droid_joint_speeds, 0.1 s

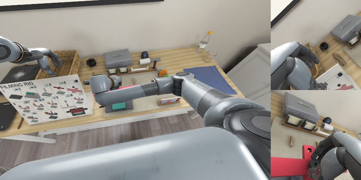R joints 54 20 -78 105 24 -109 119, 479 56 173, 0 1 -100, 86 -51 0, 19, tips 16 27 124, 25 62 124, 6 62 124, -14 43 56. L joints 81 108 -81 118 -95 50 -145, 510 300 359, 0 0 -100, -100 1 0, 49, tips 17 -14 123, 27 -80 125, 6 -80 125, -13 -40 67. Torso joints 725. Base. Head -10 58. Camera 118 -11 705, 52 -9 -85, -17 -98 0

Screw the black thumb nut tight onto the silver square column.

[0.00, 0.00, 0.00, 0.00, 0.00, 0.00, 0.00, 0.96, 0.000, 0.000, 0.000, 0.000, 0.000, 0.000, 0.000, 0.000, 0.000, 0.000, 0.000, 0.000, 0.00, 0.00, 0.00, 0.00, 0.00, 0.00, 0.00, 0.48, 0.000, 0.000, 0.000, 0.000, 0.000, 0.000, 0.000, 0.000, 0.000, 0.000, 0.000, 0.000, 0.000, 0.000, 0.000, 0.00, 0.00, 0.00]
